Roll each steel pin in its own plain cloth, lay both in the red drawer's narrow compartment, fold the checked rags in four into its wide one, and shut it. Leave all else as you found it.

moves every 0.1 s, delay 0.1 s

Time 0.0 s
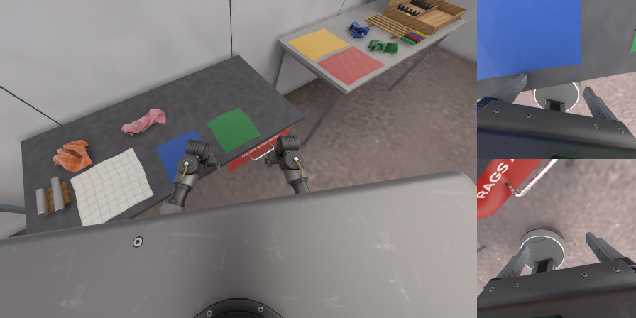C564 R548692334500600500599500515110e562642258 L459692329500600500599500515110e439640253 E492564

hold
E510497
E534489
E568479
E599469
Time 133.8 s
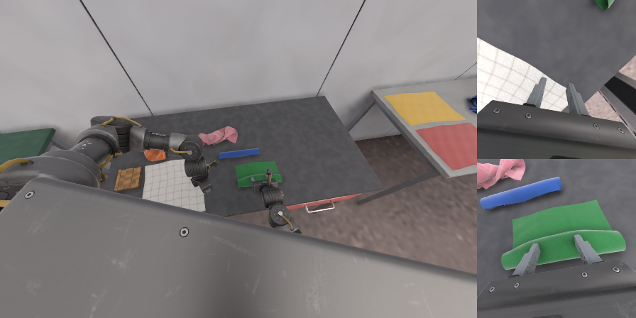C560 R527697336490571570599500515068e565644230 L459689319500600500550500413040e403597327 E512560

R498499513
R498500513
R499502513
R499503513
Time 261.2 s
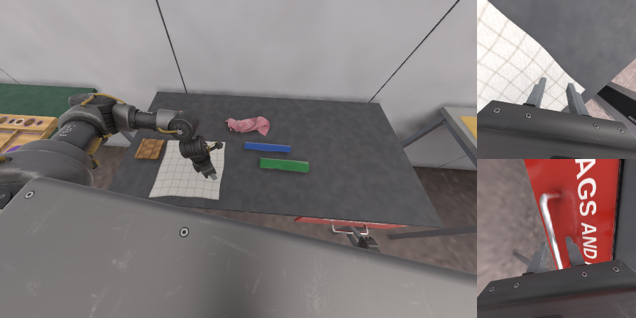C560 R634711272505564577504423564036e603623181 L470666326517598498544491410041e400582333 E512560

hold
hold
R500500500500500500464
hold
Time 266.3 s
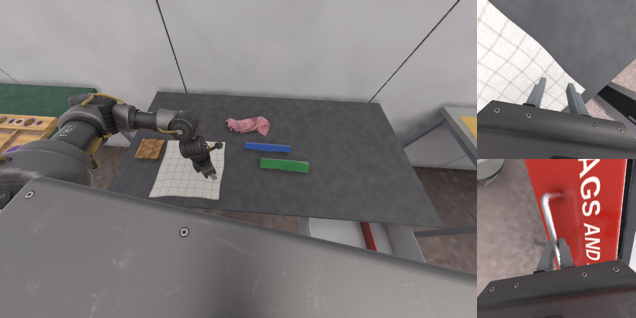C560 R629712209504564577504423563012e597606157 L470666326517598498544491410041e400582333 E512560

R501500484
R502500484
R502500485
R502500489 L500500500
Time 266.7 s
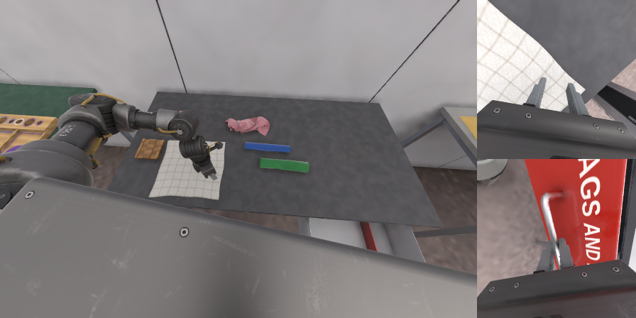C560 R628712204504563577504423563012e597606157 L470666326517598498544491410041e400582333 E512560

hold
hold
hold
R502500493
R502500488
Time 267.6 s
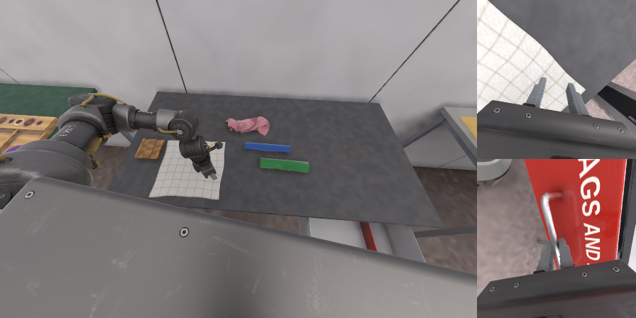C560 R628712198504563577504423563012e597605156 L470666326517598498544491410041e400582334 E512560

hold
hold
R503500493
R502500488
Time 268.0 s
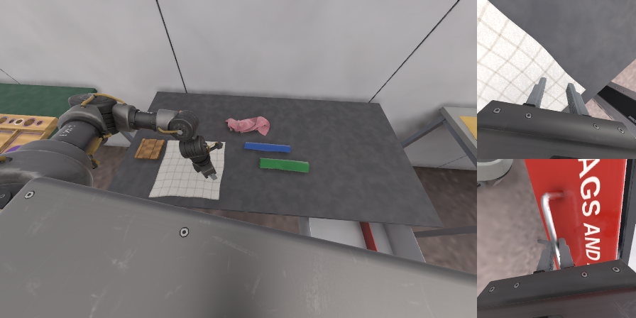C560 R628712197504563577504423563012e597605156 L470666326517598498544491410041e400582333 E512560

R502500484
R502500485
R503500489
hold
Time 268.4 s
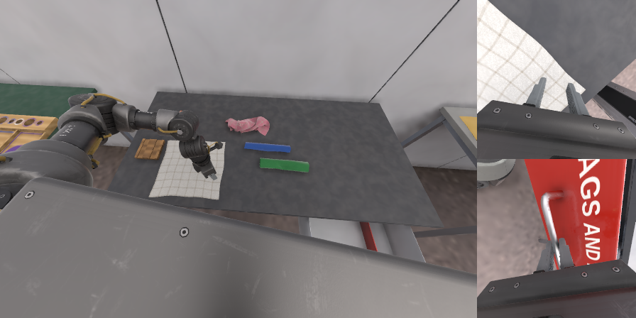C560 R628712193504563577504423563012e597606157 L470666326517598498544491410041e400582334 E512560

R503500497
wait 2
R503500493
R503500488
R502500484
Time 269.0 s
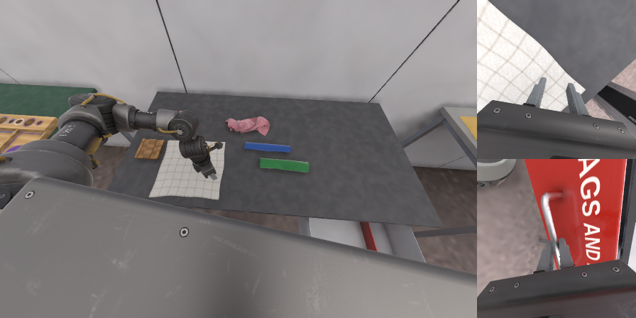C560 R628712192504563577504423563012e597606157 L470666326517598498544491410041e400582333 E512560

R502500484
R503500489
hold
hold
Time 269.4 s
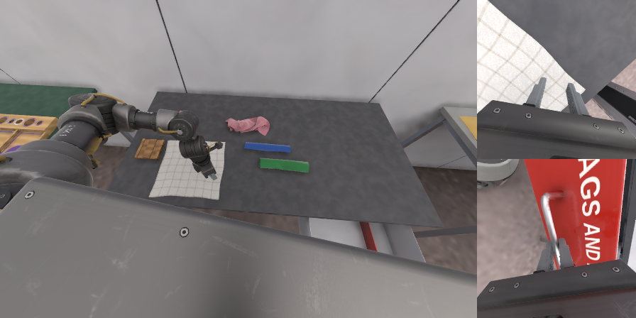C560 R627712188504563577504423563012e597606157 L470666326517598498544491410041e400582334 E512560

R503500498499501499515
R504501498499501499522
R504501499
R502501500
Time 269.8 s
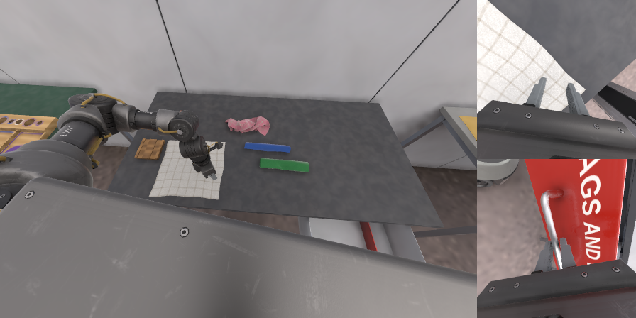C560 R628712187505564577504423564030e597606157 L470666326517598498544491410041e400582334 E512560

hold
hold
hold
hold
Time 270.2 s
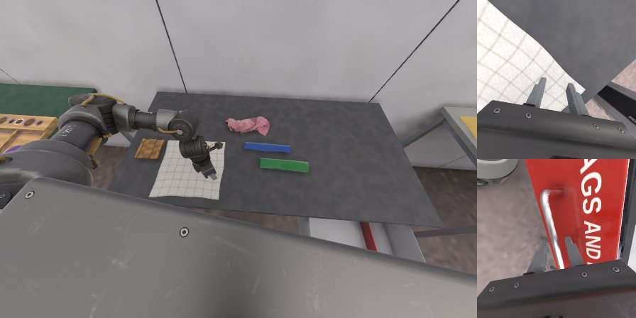C560 R628712188505564577504423564034e597606157 L470666326517598498544491410041e400582334 E512560

hold
R499494489
R498488479
R498482474
R499479479499500500506
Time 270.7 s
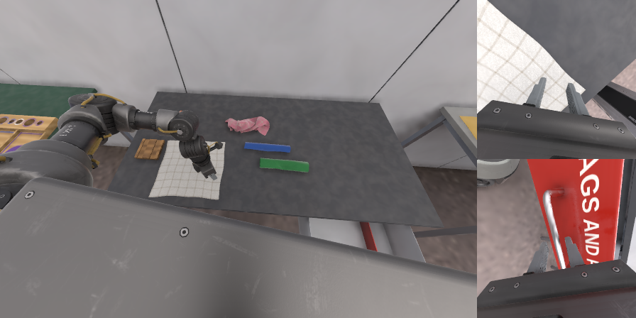C560 R627709183505564577504423564034e596603154 L470666326517598498544491410041e400582333 E512560

R503473484495500500500
R509469488491500501511e496460474
R514467490489500501500e489469478
R515468492490500501500e482485485
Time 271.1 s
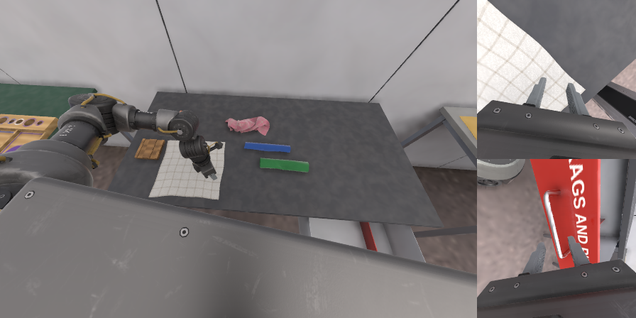C560 R630699177505570571505429570045e594590145 L470666326517599498544491410041e400582334 E512560

R515468493492500501505e481494491
R518467494491499501500e485497494
R521467495489499501500e490497495
R521471500488499501500e494497497
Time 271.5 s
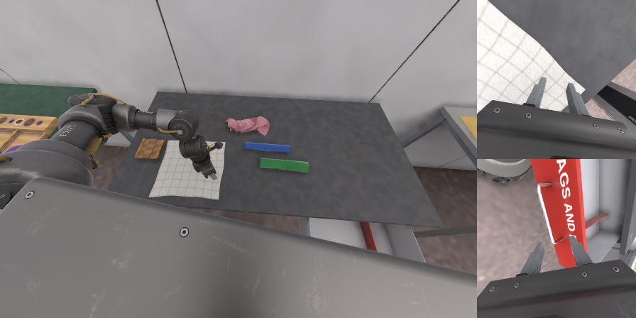C560 R636686174504579561505439579050e587588142 L470666326517598499544491410041e400582334 E512560

R519475506487500501500e498497498
R518479516487500501500e501503502
R518481524487500501500e507505505
R518483531488500501500e516504507
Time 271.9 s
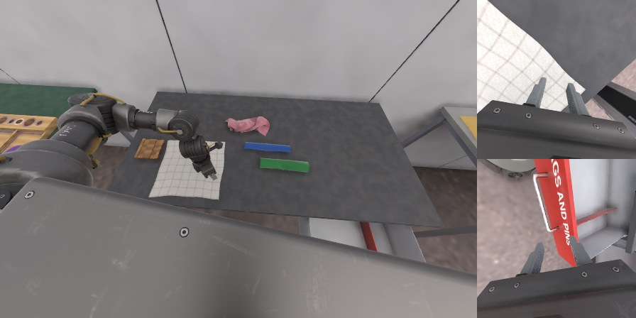C560 R644677177503589546506454588050e587588142 L470666326517598499544491410041e400582334 E512560

R519486535488500501500
R518490538488500501500
R518493539487500501507
R518497538488500501500
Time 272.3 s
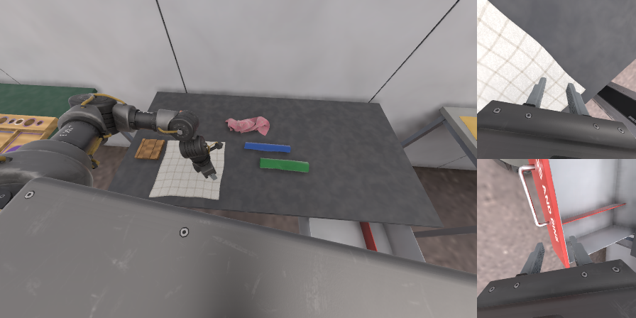C560 R651672190502595531506469595050e599588146 L470666326517599499544491410041e400582334 E512560

R519499539489500501513
R519500540490500501500
R519500542491500501506
R519500544491500500500e552492538
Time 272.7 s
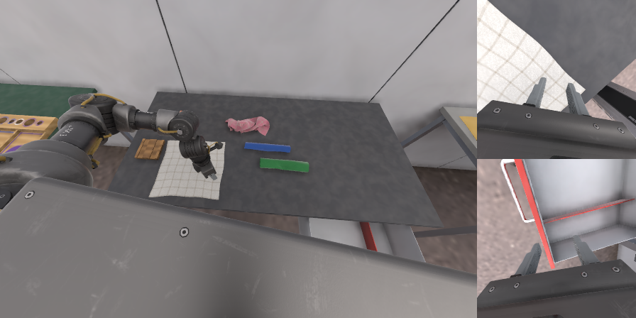C560 R658672206501599516507484598068e616588157 L470666326517598499544491410041e400582334 E512560

R519500546491500501506e554488544
R519500549490499501500e558479552
R518500547491500501500e552481556
R512499532494500500500
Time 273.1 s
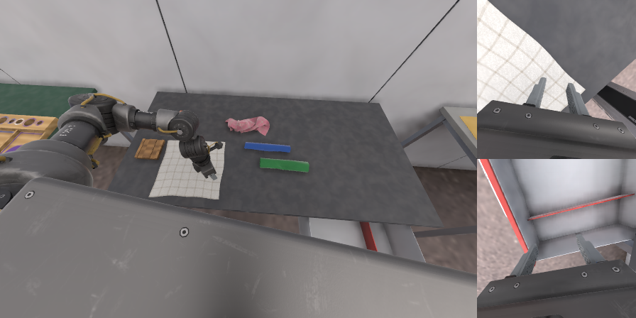C560 R665672224500600504507496600075e637582176 L470666326517598499544491410041e400582334 E512560

hold
hold
R499499498
hold
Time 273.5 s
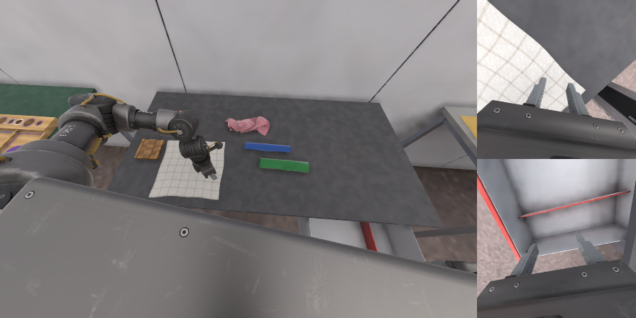C560 R667671229500600500507500600075e641581180 L470666326517598499544491410041e400582334 E512560

R494500509e505494504
R482499522e510491511
R472498532
R468498536e514493524
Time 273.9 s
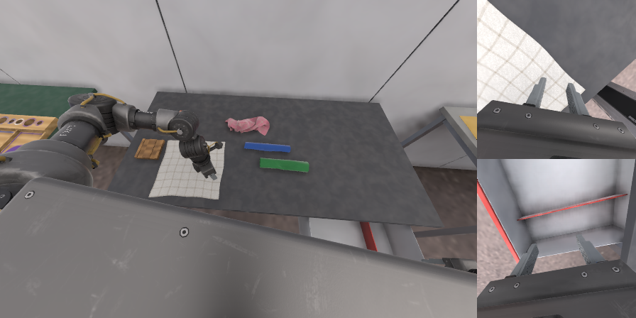C560 R663671234500600500507500600075e643579183 L470666326517599498544491410041e400582334 E512560

R467498537500501500503e517489529
R467499537
R467499537e514497534
R468499536e512500536
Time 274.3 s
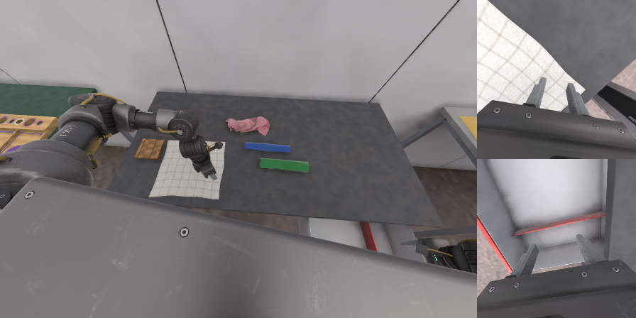C560 R651671248501600500508500600078e649576195 L470666326517599499544491410041e400582334 E512560

R468498535e507509535
R467499535500501501500e503517534
R467499536e499524535
R468499535e497525536
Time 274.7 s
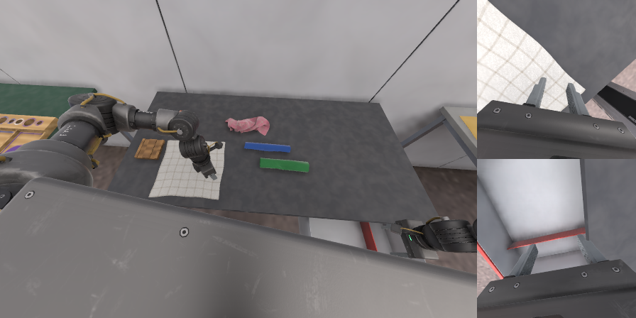C560 R638671262500600500509500600078e651582209 L470666326517599499544491410041e400582334 E512560

R468499535e495524538
R468499535e496517542
R468499535e497509546
R468499535500501500500e498503548
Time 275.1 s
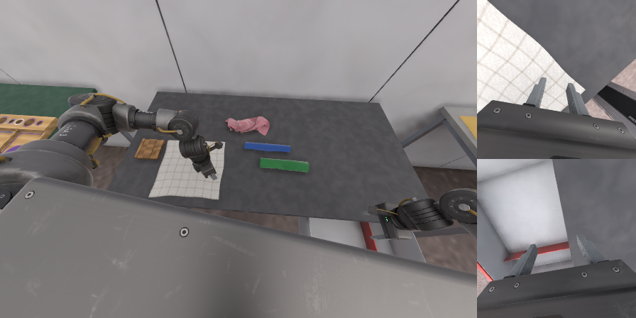C560 R626670275500600500509500600078e649589225 L470666326517599499544491410041e400582334 E512560

R468499534500501500503e497499550
R468500533e494499550
R468499533e491499550
R467499534e487499551
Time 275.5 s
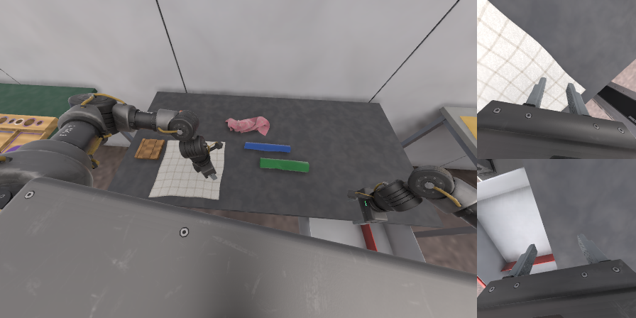C560 R613670289500600500510500600081e647589244 L470666326517599498544491410041e400582333 E512560

R464499536e484499553
R461500538e480498555
R459500540e476494557
R459500541e473489558
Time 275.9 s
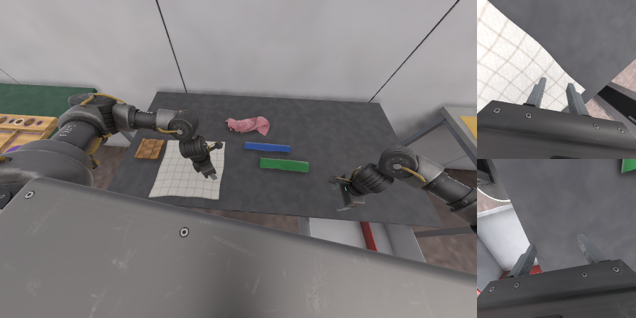C560 R599670303500600500510500600081e640588266 L470666326517599499544491410041e400582334 E512560

R459500541e470483558
R458500541e466482556
R458499541e462479554
R459500539e460478550
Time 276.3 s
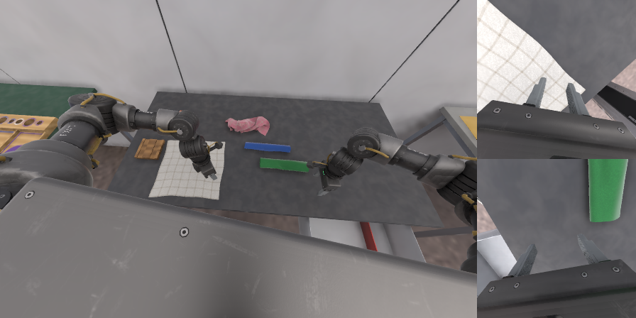C560 R583671319500600500510500600081e627581288 L470666326517599499544491410041e400582333 E512560

R461499538e459481544
R464499536e459490535
R466500533e461497527
R470501529
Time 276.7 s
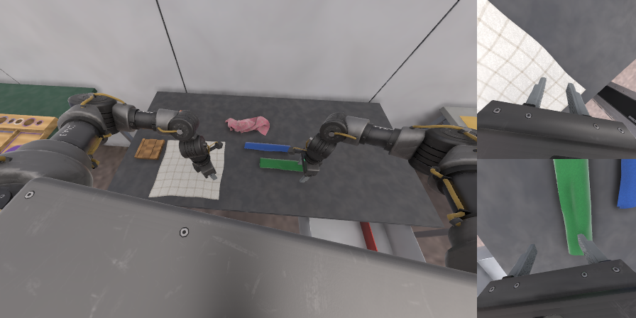C560 R569670333500600499510501600081e611576302 L470666326517598498544491410041e400582333 E512560

R473500525
R478500521
R483500516
R488501511
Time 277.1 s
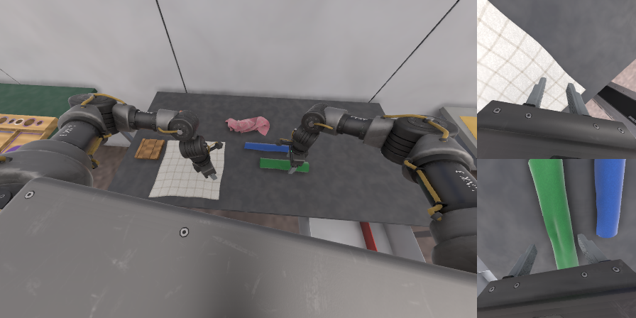C560 R559671343500600499510501600081e600577308 L470666326517598498544491410041e400582333 E512560

R493502507
R497505503
R500510500
R500515499
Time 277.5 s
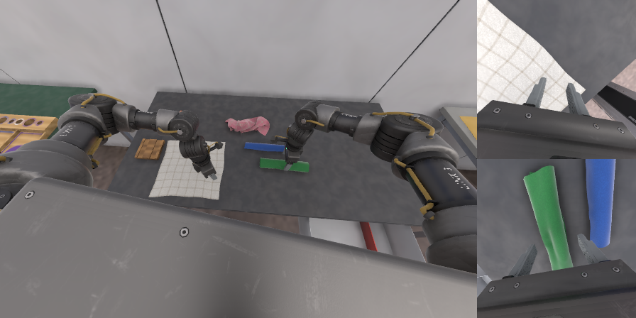C560 R556672345500600500510500600081e597578309 L470666326517598498544491410041e400582333 E512560

R500518500
R500520500
R500517500
hold
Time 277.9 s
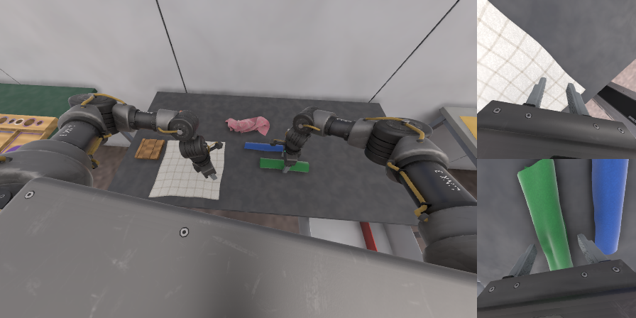C560 R556679345500600500510500600081e595582308 L470666326517598498544491410041e400582333 E512560

hold
hold
R501500500500500500490
R501500501500500500481
hold
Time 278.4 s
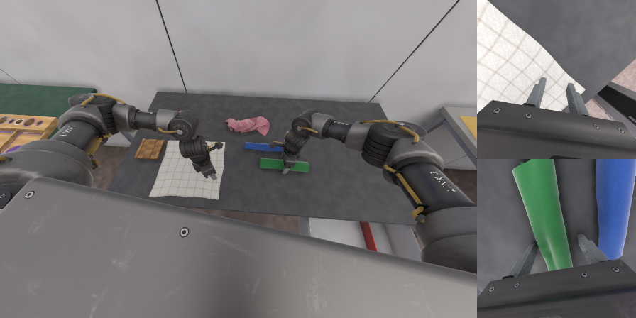C560 R556681345500600500510500600075e594583308 L470666326517598498544491410041e400582334 E512560

R500500501500500500484
R500500502
R500500502500500500491
hold
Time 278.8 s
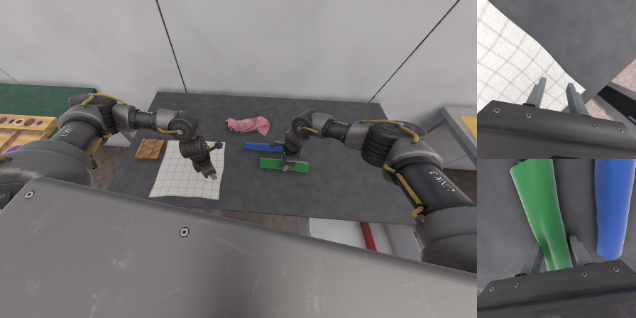C560 R556681346500600500510500600045e594583308 L470666326517598498544491410041e400582334 E512560

R500500501501500500491
R500500501
R500500501
R500500501
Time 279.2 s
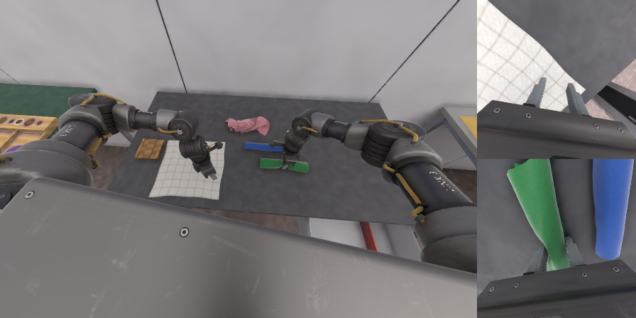C560 R556681346500600500510500600034e594583308 L470666326517598498544491410041e400582333 E512560

hold
hold
hold
R500500500500500500490
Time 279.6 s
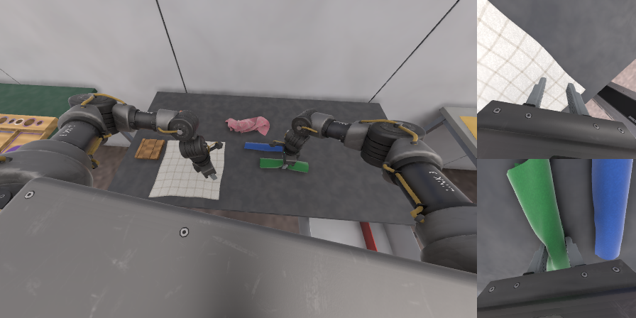C560 R556681347500600500510500600034e594583308 L470666326517598498544491410041e400582333 E512560

R500499500500500500490
R500500500500500500490
R500500500500500500490
R500499500500500500490
R500500500500500500490
hold
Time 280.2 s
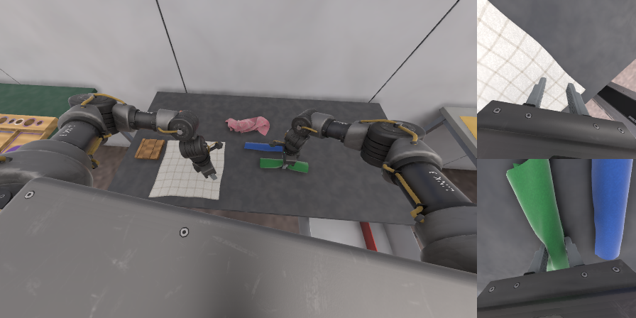C560 R556681347500600500510500600032e594583308 L470666326517598498544491410041e400582334 E512560

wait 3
R500497500
R500495500
R500492500
R500491500
R500490499
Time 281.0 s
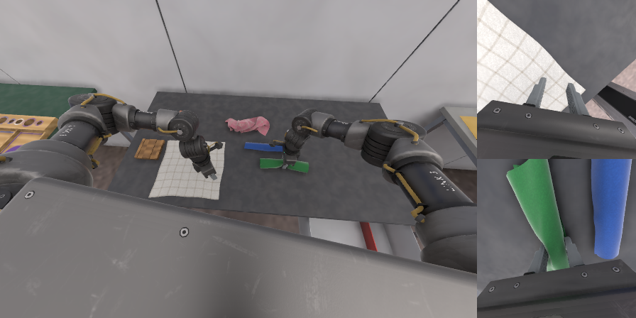C560 R556680346500600500510500600032e594582308 L470666326517598498544491410041e400582333 E512560

R500491499
R499490499
R499489500
R499491500
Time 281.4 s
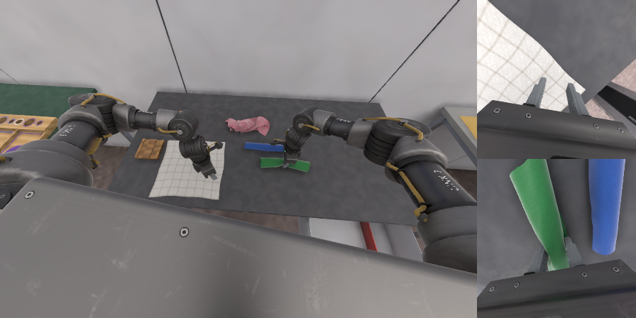C560 R556677346500600500510500600032e595580309 L470666326517598498544491410041e400582333 E512560

R500494500
hold
hold
hold
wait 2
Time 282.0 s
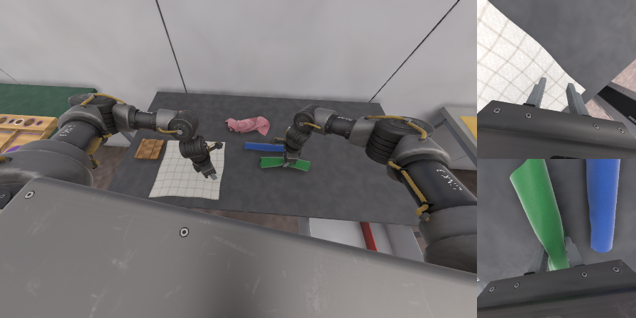C560 R556676346500600500510500600032e596580309 L470666326517598498544491410041e400582333 E512560

R502491497
R504484494
R507482492
R508486490
R510490488500496500500
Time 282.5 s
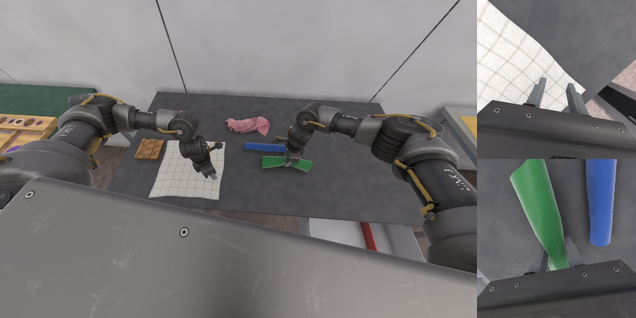C560 R558671344500600500510500600032e600577307 L470666326517598498544491410041e400582333 E512560

R511493487500493500500
R514496484500490501500
R516497482500490501500
R519497479500490500500e523494489
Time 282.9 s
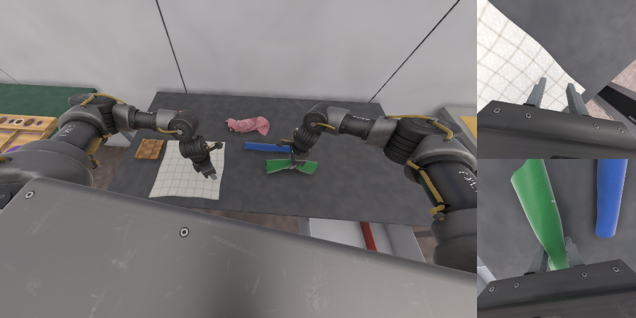C560 R563670339500600500500500600032e608576304 L470666326517598498544491410041e400582333 E512560

R521497477500490500500e524493488
R523496476499490500500
R524497474499490501500
R526497473500490500500
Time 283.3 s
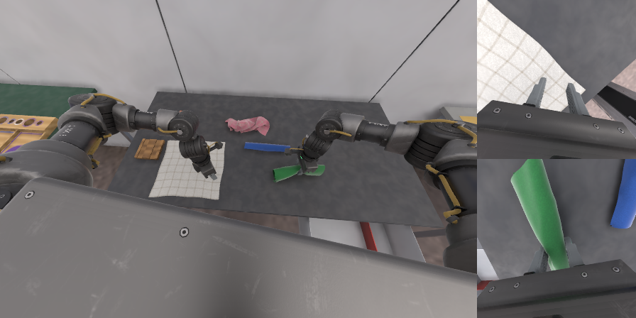C560 R571669330500600500487500599032e618574299 L470666326517598498544491410041e400582333 E512560

R528497471500490500500
R529497470500490500500
R529497469500490500500
R530497469500490500500
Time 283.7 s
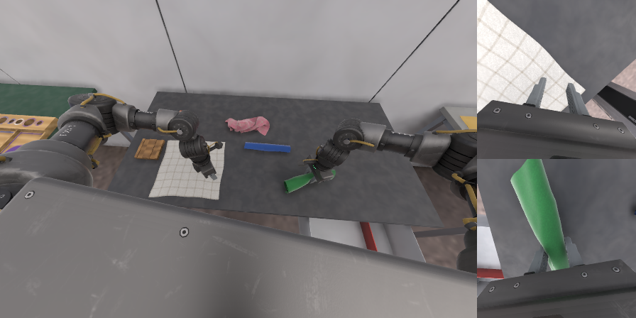C560 R582669319500600500473500596032e629573289 L470666326517598498544491410041e400582333 E512560

R530497468499490500500
R531497468499490500500e528492468
R531497467500490501500e526491466
R532497467500490501500e526491463
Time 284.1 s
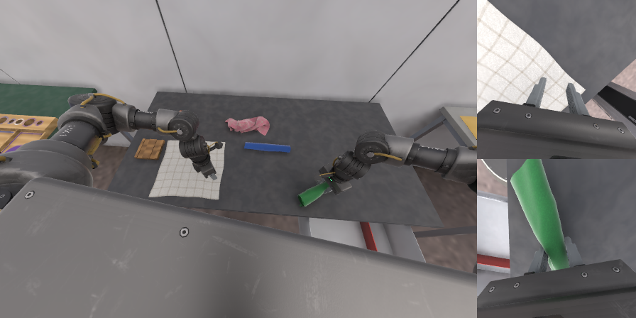C560 R594669307500600500460500592032e640570276 L470666326517598498544491410041e400582333 E512560

R532497467500490500500e524493461
R532498468499490500500e521493462
R531498468499490500500e520491461
R530497469500490500500e518490460
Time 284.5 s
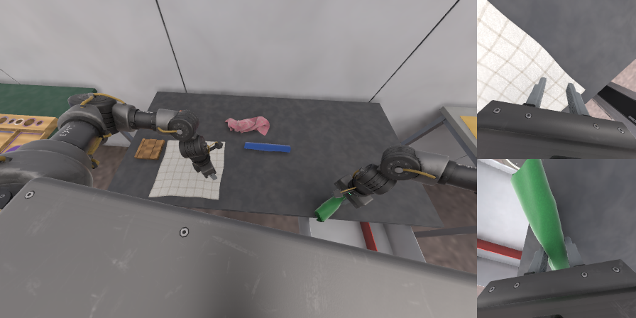C560 R607669295500600500448500586032e649568261 L470666326517598498544491410041e400582333 E512560

R530497469500490500500e517489459
R529497471500490500500
R529498471499490500500
R528498472500489500500
